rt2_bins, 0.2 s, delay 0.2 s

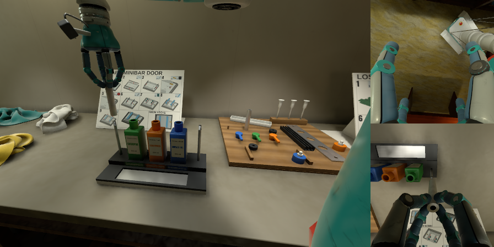R 562 -207 1052, 0 0 -100, 99 -12 0, 12, tips 0 -11 123, 13 0 123, 0 14 122, -12 0 123. L 347 300 1224, 0 0 -100, 0 -100 0, 126, tips 0 73 123, 73 0 123, 0 -73 123, -73 0 123. Base. Head -46 23. Camera 141 -66 1106, 64 -66 -39, -72 -70 0

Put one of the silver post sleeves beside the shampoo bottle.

0 125 130 127 128 128 128 255 128 128 128 128 128 128 128 128 128 128 128 128 128 128 128 128 128 128 0 128 128 128 128 128 128 128 128 128 128 128 128 128 128 128 128 128
